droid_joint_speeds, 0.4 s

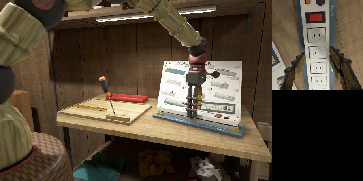R joints 17 38 21 63 0 58 -108, 728 -214 862, 0 0 -100, -100 -3 0, 65. Torso joints 140. Base. Camera -48 -530 1130, 74 64 -21, 65 -76 -2

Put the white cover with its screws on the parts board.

[0.00, 0.00, 0.00, 0.00, 0.00, 0.01, 0.00, 0.58, 0.000, 0.000, 0.000, 0.000]
